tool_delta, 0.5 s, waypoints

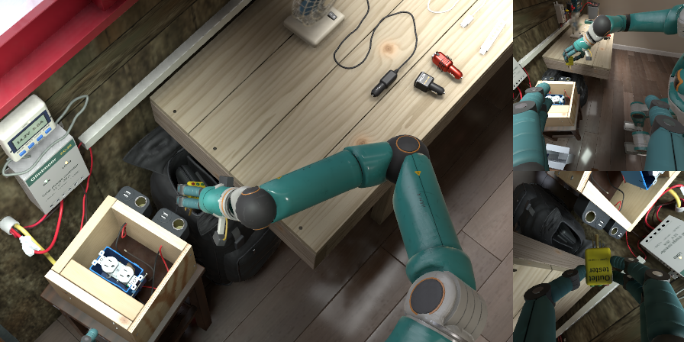R -137 1554 660, -51 75 43, -86 -48 -17, 29, tips 0 -23 144, 12 23 146, -12 23 146. L -226 1358 281, 52 50 70, 81 -3 -58, 126, tips 0 75 145, 12 -74 147, -12 -74 147. Camera 2287, -1 91 42, 100 1 0

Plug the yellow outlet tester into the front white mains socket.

R593580518482482436485t500542474i500463481m500462481 L500500500
